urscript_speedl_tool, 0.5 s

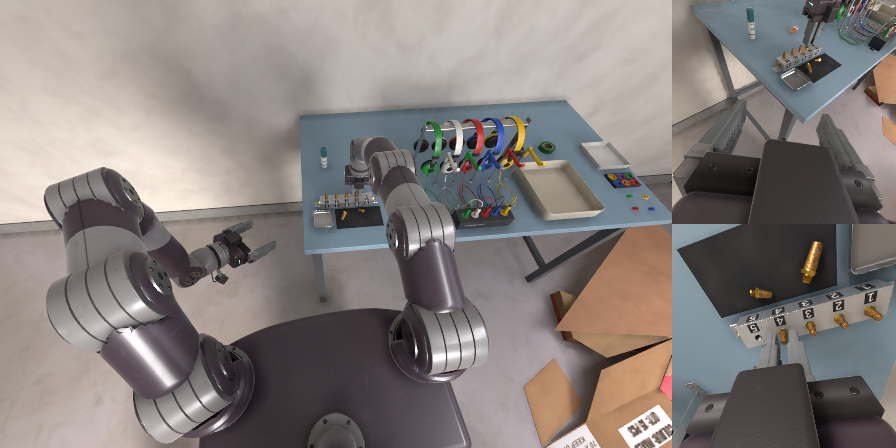R 77 777 640, -1 100 9, -100 -1 -1, 14. L -226 689 397, 58 45 68, 75 3 -66, 94. Camera 837, 0 84 54, 100 0 0

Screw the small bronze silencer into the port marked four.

speedl(in_tool([-0.001, 0.000, 0.000, 0.00, 0.00, 1.48]), a=5) # right
rq_move(254) # right
speedl(in_tool([0.000, 0.000, 0.000, 0.00, 0.00, 0.00]), a=5) # left
rq_move(0) # left
